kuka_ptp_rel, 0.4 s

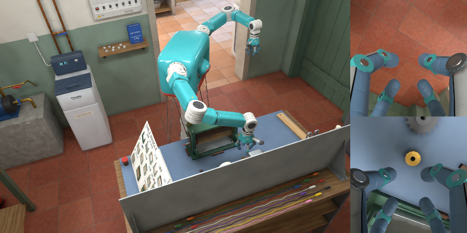R joints 63 72 -78 86 -89 71 6, 477 -431 114, -1 1 -100, -94 -35 1, 42, tips 0 -28 123, 27 0 123, 0 27 123, -28 0 123. L joints 66 85 -58 115 -83 90 -110, 401 373 266, 1 0 -100, -91 -42 -1, 34, tips 0 24 123, 24 0 123, 0 -24 123, -24 0 123. Torso joints 566. Base. Camera 515 -1464 1292, -29 68 -67, 94 33 -8

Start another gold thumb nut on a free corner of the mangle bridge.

R: PTP_REL {A1 -1.03, A2 -0.45, A3 -0.20, A4 -1.67, A5 -0.06, A6 -1.01, A7 -1.77}
R: GRIP(41.3)
L: PTP_REL {A1 0.06, A2 -0.05, A3 0.01, A4 -0.03, A5 0.01, A6 0.07, A7 0.03}
L: GRIP(34.5)
